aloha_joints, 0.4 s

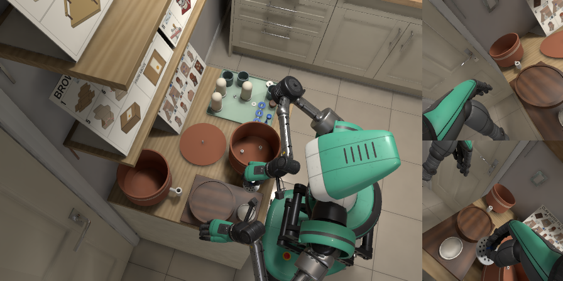R joints 128 19 -77 119 84 -99 92, 376 60 207, 0 -1 -100, 99 13 -1, 2, tips 15 37 124, 24 53 125, 6 55 125, -10 43 56, -22 42 51. L joints 76 67 -20 126 77 -108 43, 446 276 230, 0 0 -100, -100 0 0, 96, tips 15 12 123, 21 -106 124, 4 -106 125, -13 -107 122, -28 -104 102. Torso joints 162. Base. Camera 396 550 1556, 12 -42 -90, -96 -27 0
[1.334, 1.161, -0.353, 2.202, 1.343, -1.889, 0.759, 1.00, 0.015, 0.012, 0.123, 0.021, -0.106, 0.124, 0.004, -0.106, 0.125, -0.013, -0.107, 0.122, -0.028, -0.104, 0.102, 2.242, 0.326, -1.353, 2.082, 1.467, -1.729, 1.612, 0.02, 0.015, 0.037, 0.124, 0.024, 0.053, 0.125, 0.006, 0.055, 0.125, -0.010, 0.043, 0.056, -0.022, 0.042, 0.051, 0.162, 0.000, 0.000, 0.000]

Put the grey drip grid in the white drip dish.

[1.335, 1.159, -0.354, 2.201, 1.343, -1.890, 0.759, 1.00, 0.015, 0.012, 0.123, 0.021, -0.106, 0.124, 0.004, -0.106, 0.125, -0.012, -0.107, 0.122, -0.028, -0.104, 0.102, 2.156, 0.136, -1.474, 2.034, 1.305, -1.613, 1.674, 0.00, 0.015, 0.049, 0.120, 0.022, 0.047, 0.122, 0.006, 0.048, 0.122, -0.010, 0.043, 0.056, -0.021, 0.042, 0.051, 0.162, 0.000, 0.000, 0.000]
